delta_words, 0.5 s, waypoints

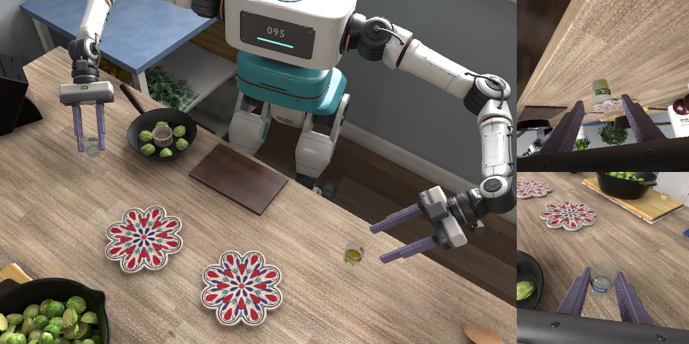R -413 921 831, 12 58 -81, -99 0 -14, 42. L 300 905 541, -81 57 -12, 14 0 -99, 66. Base. Camera 978, 2 77 63, 100 -3 0

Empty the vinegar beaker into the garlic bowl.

R right 50 up 48 away 30 ccw 21 close 2 L right 0
